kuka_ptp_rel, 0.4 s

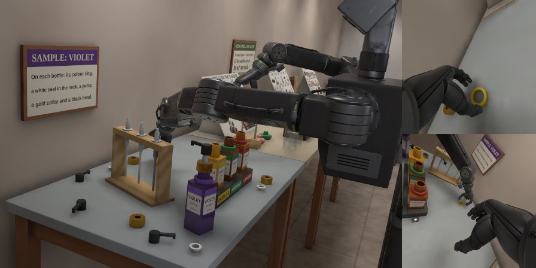R joints 131 75 -116 118 105 -60 1, 461 -258 1032, 0 0 -100, 75 66 0, 63, tips 12 2 105, 17 77 105, 3 77 106, -10 78 102, -23 75 92. L joints 90 -1 -113 48 100 -36 11, 662 -74 837, 0 0 -100, -77 63 0, 53, tips 13 -7 105, 20 -72 105, 5 -72 105, -8 -34 56, -18 -33 50. Torso joints 645. Base. Camera -18 1077 1249, 41 -88 -24, -89 -44 9

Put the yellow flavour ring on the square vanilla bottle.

R: GRIP(62.5)
L: PTP_REL {A1 -2.79, A2 -1.11, A3 -0.18, A4 -2.45, A5 -0.99, A6 0.99, A7 -0.92}
L: GRIP(49.3)
L: SET_thumb({thumb_x 0.1, thumb_y -1.7, thumb_z 0.0})
L: SET_index({index_x -1.0, index_y 3.2, index_z 0.0})
L: SET_middle({middle_x 0.0, middle_y 3.0, middle_z 0.0})
